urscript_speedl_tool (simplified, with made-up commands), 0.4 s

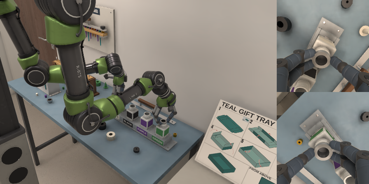R 139 674 894, -2 100 -1, -97 -2 -25, 24, tips 0 -22 146, 12 20 147, -12 19 146. L -85 674 1097, -1 100 -2, 32 3 95, 25, tips 0 20 145, 12 -21 146, -12 -21 146. Base. Camera 804, 1 50 86, 100 -3 0

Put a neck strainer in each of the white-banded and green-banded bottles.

right: speedl(in_tool([-0.001, 0.000, 0.000, 0.00, 0.00, 0.00]), a=5)
right: rq_move(192)
right: set_thumb([0.000, -0.022, 0.003])
right: set_index([0.000, 0.023, 0.003])
right: set_middle([0.000, 0.019, 0.003])
left: speedl(in_tool([0.000, 0.000, 0.000, 0.00, 0.00, -0.02]), a=5)
left: rq_move(191)
left: set_thumb([0.000, 0.020, 0.003])
left: set_index([0.000, -0.019, 0.003])
left: set_middle([0.000, -0.020, 0.003])
set_base([0.000, 0.000, 0.000])
